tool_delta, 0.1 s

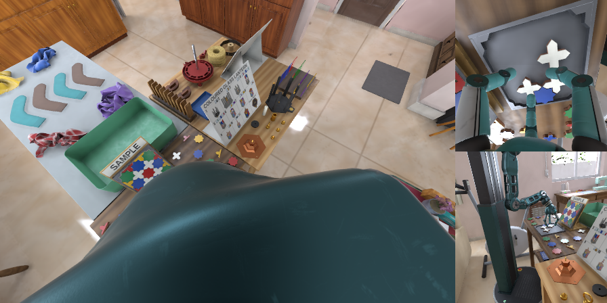R -244 796 109, 0 100 -1, 17 -1 -99, 59, tips 0 -38 152, 33 19 152, -33 19 153. Base. Camera 850, 0 91 41, 100 0 0

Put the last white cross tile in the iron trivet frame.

R524445498501500523501t500500500i500500500m500500500 B500500500
